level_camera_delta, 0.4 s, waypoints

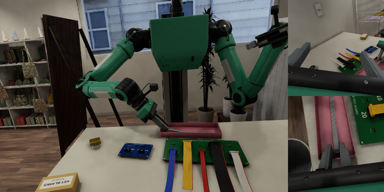R 53 335 636, 66 74 -12, -19 0 -98, 16. L 415 41 637, -72 7 -70, -63 37 68, 110. Camera 363, -3 30 95, 100 9 0

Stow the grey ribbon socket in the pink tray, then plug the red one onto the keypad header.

R501500499500500500510 L500500500500500500500
